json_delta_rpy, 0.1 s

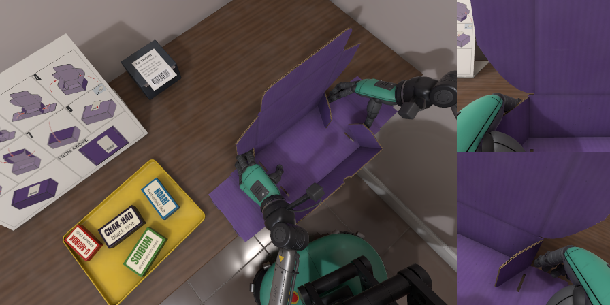R 549 -150 805, -7 30 -95, 97 25 1, 96, tips 17 -14 122, 21 106 124, 5 109 125, -13 107 122, -28 104 102. L 525 105 781, 49 -45 -75, -82 -52 -23, 77, tips 26 -4 126, 21 -97 126, 4 -95 125, -12 -91 122, -27 -90 109. Base. Camera 381 244 1449, 29 -9 -95, -40 -92 -3

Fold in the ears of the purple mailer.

{"right": {"position": {"x": 0.2, "y": -20.9, "z": 0.4}, "rotation": {"roll": -0.8, "pitch": -2.2, "yaw": 0.0}, "middle": {"middle_x": -0.3, "middle_y": -0.9, "middle_z": 0.4}}, "left": {"grip": 0.88}}
